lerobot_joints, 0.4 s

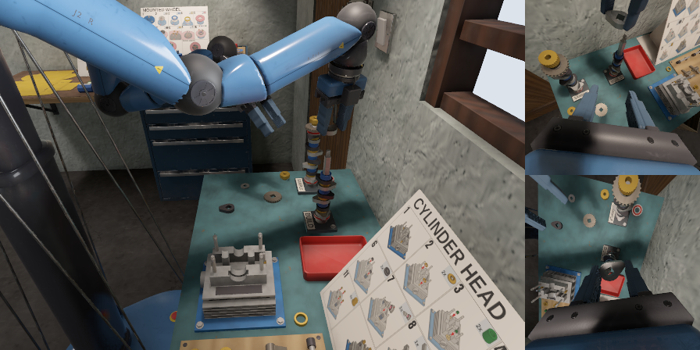R joints -24 44 65 10 -109 92, 603 60 275, -7 16 -98, 90 43 0, 43. L joints 0 -11 129 22 -81 151, 470 132 246, 56 -36 -74, -54 -84 0, 50. Torso joints 837. Base. Camera 446 -633 589, -1 84 -54, 100 0 -2
{"right_j1.pos": -24.4, "right_j2.pos": 44.3, "right_j3.pos": 64.5, "right_j4.pos": 10.4, "right_j5.pos": -108.7, "right_j6.pos": 92.1, "right_grip.pos": 46, "left_j1.pos": 0.0, "left_j2.pos": -11.2, "left_j3.pos": 128.6, "left_j4.pos": 21.5, "left_j5.pos": -80.9, "left_j6.pos": 150.8, "left_grip.pos": 54, "t1.pos": 837.1, "forward.pos": 0.0, "left.pos": 0.0, "turn_left.pos": 0.0}

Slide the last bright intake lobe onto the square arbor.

{"right_j1.pos": -24.7, "right_j2.pos": 44.7, "right_j3.pos": 63.9, "right_j4.pos": 10.2, "right_j5.pos": -108.5, "right_j6.pos": 92.3, "right_grip.pos": 36, "left_j1.pos": 0.7, "left_j2.pos": -11.2, "left_j3.pos": 128.5, "left_j4.pos": 22.1, "left_j5.pos": -81.0, "left_j6.pos": 150.2, "left_grip.pos": 54, "t1.pos": 837.1, "forward.pos": -0.4, "left.pos": -28.2, "turn_left.pos": 0.0}
